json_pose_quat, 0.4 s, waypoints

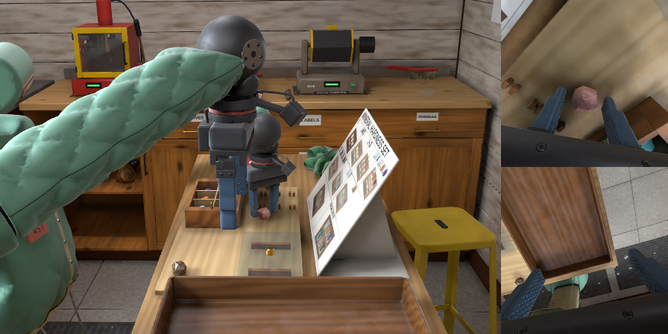R 631 -378 315, 0 0 -100, 0 -100 0, 110. L 624 230 35, 0 0 -100, -80 -60 0, 48. Camera 730 -1106 628, -10 94 -34, 100 10 -1
{"right": {"position": [0.631, -0.378, 0.315], "rotation": [0.000, 1.000, 0.000, -0.001], "gripper": 0.110}, "left": {"position": [0.624, 0.230, 0.035], "rotation": [0.001, 0.895, -0.447, 0.000], "gripper": 0.048}}

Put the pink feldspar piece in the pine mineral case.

{"right": {"rotation": [0.001, 1.000, 0.000, -0.001]}, "left": {"rotation": [0.001, 0.895, -0.447, -0.001], "gripper": 0.000}}
